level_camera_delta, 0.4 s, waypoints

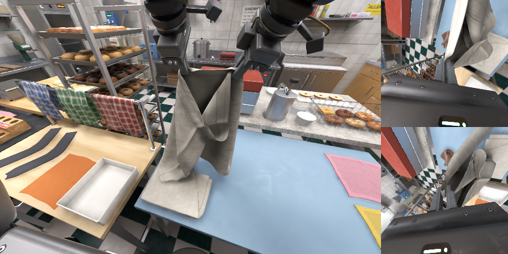R 129 110 368, -17 81 57, -17 54 -82, 10. L -18 110 397, 16 84 52, -17 55 -82, 3. Base. Head 12 40. Camera 1492, 0 64 77, 100 0 0

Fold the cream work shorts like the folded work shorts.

R500453500500500500496 L500453499500500500502 B500500500 E500500
